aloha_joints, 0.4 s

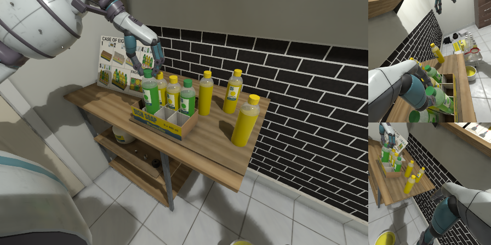R joints 127 58 -51 126 95 -89 30, 576 -158 343, 0 0 -100, 77 64 0, 119, tips 21 -14 152, 30 130 154, 6 130 155. L joints 17 84 47 113 112 -84 -26, 551 486 249, 0 1 -100, -64 77 1, 20, tips 22 -37 153, 30 -82 155, 6 -74 154. Torso joints 275. Base. Camera 244 55 452, 58 49 -65, 65 -76 0
[0.294, 1.459, 0.816, 1.972, 1.954, -1.473, -0.457, 0.17, 0.022, -0.037, 0.153, 0.030, -0.082, 0.155, 0.006, -0.074, 0.154, 2.210, 1.006, -0.884, 2.202, 1.666, -1.562, 0.528, 1.00, 0.021, -0.014, 0.152, 0.030, 0.130, 0.154, 0.006, 0.130, 0.155, 0.275, 0.000, 0.000, 0.000]

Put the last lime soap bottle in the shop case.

[0.282, 1.423, 0.793, 1.995, 1.919, -1.453, -0.470, 0.04, 0.024, -0.059, 0.147, 0.029, -0.066, 0.150, 0.007, -0.066, 0.151, 2.209, 1.008, -0.883, 2.204, 1.666, -1.562, 0.528, 1.00, 0.021, -0.014, 0.152, 0.030, 0.130, 0.154, 0.006, 0.130, 0.155, 0.275, 0.000, 0.000, 0.000]
